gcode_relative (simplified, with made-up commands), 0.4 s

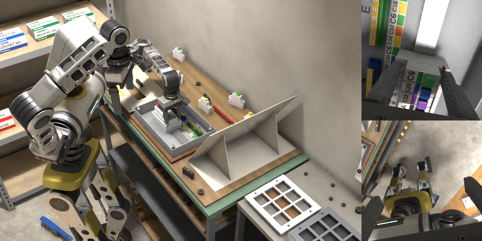R 298 -167 533, 0 0 -100, 0 -100 0, 110. L 333 271 89, 0 0 -100, -71 -70 0, 55. Base. Camera 664 -1083 1281, -16 74 -66, 98 19 -3

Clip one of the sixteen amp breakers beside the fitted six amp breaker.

T2 G91 G1 X25.7 Y36.1 Z57.6 A0.1 B-0.4 C19.8 S64.1
